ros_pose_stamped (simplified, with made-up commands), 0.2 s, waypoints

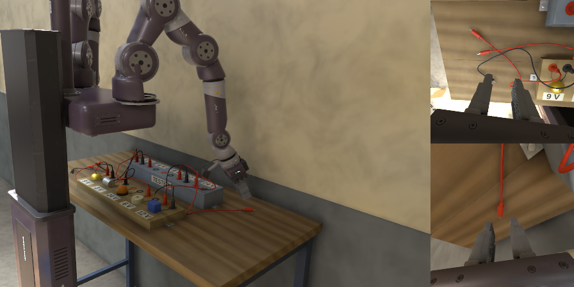R 391 -332 888, 40 -22 -89, 47 88 0, 27. L 193 339 1001, 5 8 -100, -16 -98 -9, 33. Base. Camera -512 -1049 1348, 70 67 -25, 70 -71 5
right_pose: {position: {x: 0.3911, y: -0.3322, z: 0.8879}, orientation: {x: 0.236, y: 0.943, z: -0.057, w: 0.228}}
right_gripper: {position: 0.0272}
left_pose: {position: {x: 0.1934, y: 0.3392, z: 1.0007}, orientation: {x: -0.995, y: 0.083, z: -0.019, w: 0.043}}
left_gripper: {position: 0.0335}
base: {forward: 0.0000, left: 0.0000, turn_left: 0.000}

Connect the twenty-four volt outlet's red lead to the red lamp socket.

right_pose: {position: {x: 0.3914, y: -0.3323, z: 0.8880}, orientation: {x: 0.234, y: 0.943, z: -0.057, w: 0.229}}
left_pose: {position: {x: 0.1704, y: 0.3693, z: 0.9843}, orientation: {x: -0.995, y: -0.017, z: 0.093, w: 0.023}}
base: {forward: -0.0001, left: 0.0005, turn_left: 0.000}
